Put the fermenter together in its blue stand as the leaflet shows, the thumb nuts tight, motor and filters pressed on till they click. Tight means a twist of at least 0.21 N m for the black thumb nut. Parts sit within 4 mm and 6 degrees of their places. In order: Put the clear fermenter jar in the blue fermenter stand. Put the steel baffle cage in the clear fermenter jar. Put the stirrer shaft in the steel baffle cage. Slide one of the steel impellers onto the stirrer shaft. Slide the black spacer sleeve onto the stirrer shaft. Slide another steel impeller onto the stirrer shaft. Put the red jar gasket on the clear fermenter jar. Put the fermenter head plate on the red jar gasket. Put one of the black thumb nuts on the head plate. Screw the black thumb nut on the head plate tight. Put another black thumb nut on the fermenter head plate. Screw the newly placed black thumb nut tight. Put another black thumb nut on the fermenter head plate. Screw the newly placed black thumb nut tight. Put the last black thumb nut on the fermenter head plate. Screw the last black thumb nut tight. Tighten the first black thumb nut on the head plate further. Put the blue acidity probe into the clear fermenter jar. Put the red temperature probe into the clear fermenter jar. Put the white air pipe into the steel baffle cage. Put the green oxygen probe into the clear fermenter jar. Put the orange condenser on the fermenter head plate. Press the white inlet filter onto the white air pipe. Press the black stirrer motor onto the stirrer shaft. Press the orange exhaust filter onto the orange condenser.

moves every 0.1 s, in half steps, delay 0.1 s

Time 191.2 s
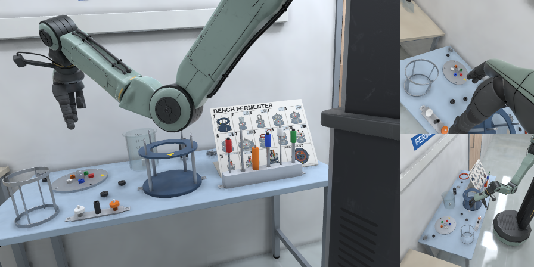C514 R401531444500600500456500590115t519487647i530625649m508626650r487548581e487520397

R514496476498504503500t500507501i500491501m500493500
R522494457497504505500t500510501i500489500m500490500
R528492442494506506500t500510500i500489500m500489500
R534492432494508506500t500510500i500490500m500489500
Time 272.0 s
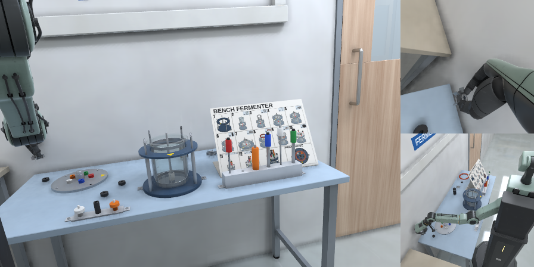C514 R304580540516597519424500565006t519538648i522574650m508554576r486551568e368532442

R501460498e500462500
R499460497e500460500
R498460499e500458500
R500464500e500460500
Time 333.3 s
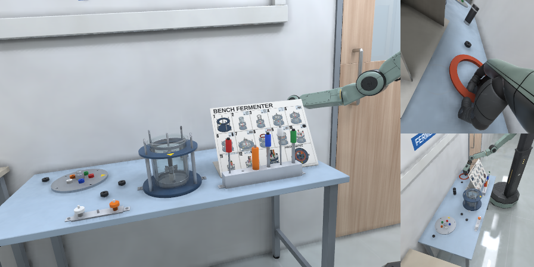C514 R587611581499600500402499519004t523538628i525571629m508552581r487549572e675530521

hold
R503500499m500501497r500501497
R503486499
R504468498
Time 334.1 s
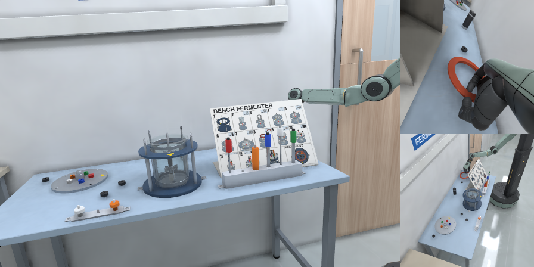C514 R589601580500600501402499520004t522539627i525571630m508554575r487551567e680536517

R573470489498506499500
R580468488498506499500
R587464485498506499500
R590462487498506499500
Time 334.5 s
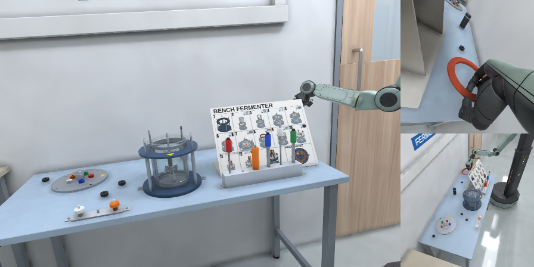C514 R605593578499600501403499524004t522539627i525571630m508554575r487551567e691547510

R593464486498506499500
R593464486498508499500t502508498
R593462486498508499500
R593462486498506496500
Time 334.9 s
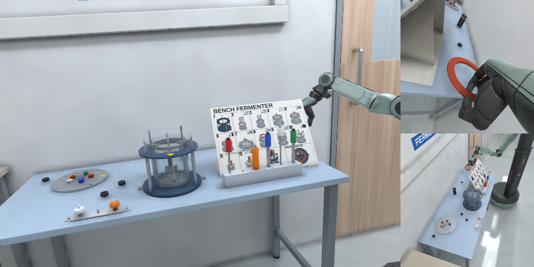C514 R625585575499600501404499530004t522539627i525571630m508554575r487551567e703555503

R593462486498506496500
R593462486498508499500
R593462486498508499500
R595462487498506499500
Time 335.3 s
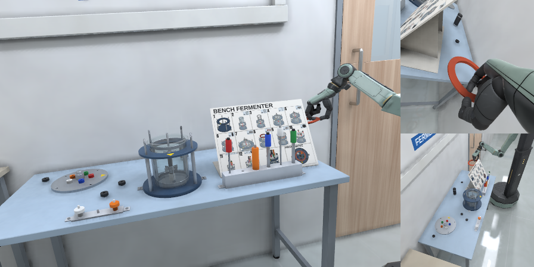C514 R646576572499600501406499535005t522538627i525571630m508554575r487551567e712559498

R593464486498506499500
R586466487498506496500
R573470489498506496500
R555476492498504499500
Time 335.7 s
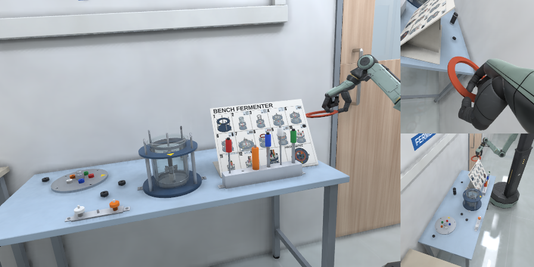C514 R666568569499600501408499540005t522538627i525571630m508554575r487551567e719561495

R537486496
R517494498
hold
hold
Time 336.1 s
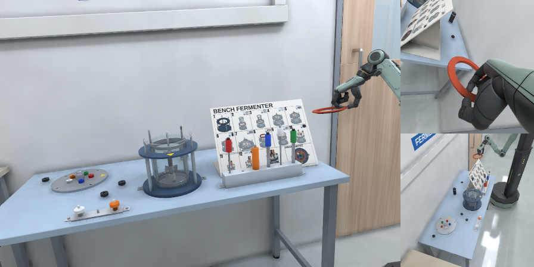C514 R675565568499600500409499542005t522538628i525571630m508554575r487551567e722561495

hold
R501496498
R501486498e500486500
R500470500e501470498
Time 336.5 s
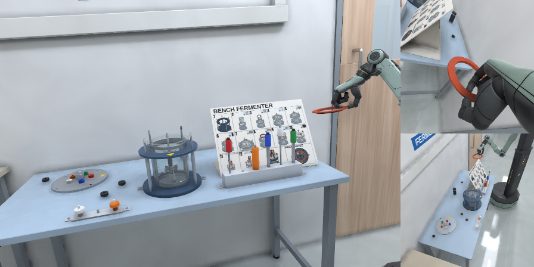C514 R675565568500600500409500541005t522538628i525571630m508554575r487551567e722561495

R500456500e499458502
R500448500e499456506
R500452500e498458503
R500456500t502508498i502489493e499460502
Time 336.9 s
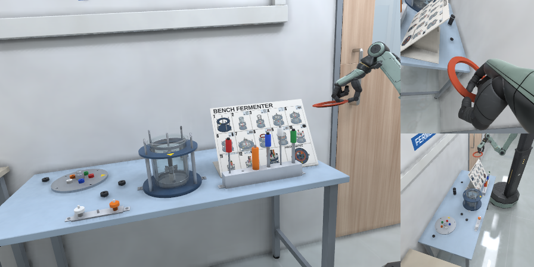C514 R675555568500600500409500542005t522538628i525571630m508554575r487551567e721553496

R500462500e500460500
R500462500e501460498
R500470500e501462494
R500482500e502474492
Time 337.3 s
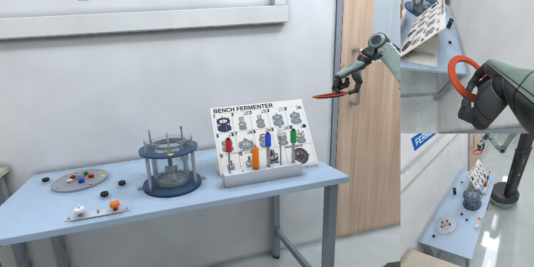C514 R674546568500600500409500541005t523538628i525570630m508554575r487551567e721544496

hold
hold
hold
hold
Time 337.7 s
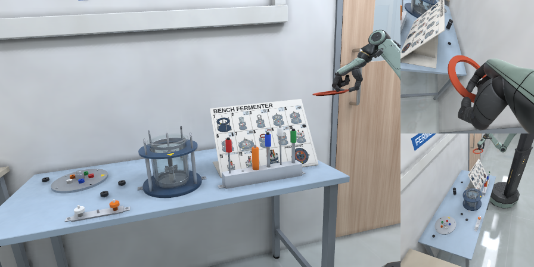C514 R674544568500600500409500541005t523538628i525570630m508554575r487551567e722540495

hold
B498500498
B495500493
B490500486
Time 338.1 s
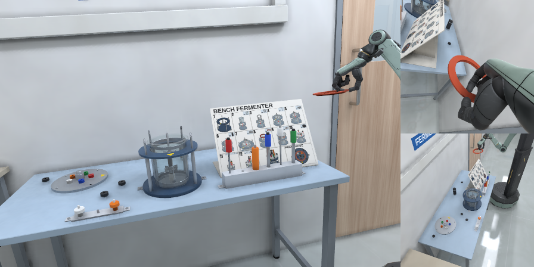C514 R675544568500600500409500542005t523538628i525570630m508554575r487551567e722540495

B485500480
R501498498 B480500474
B475501467
B471501461
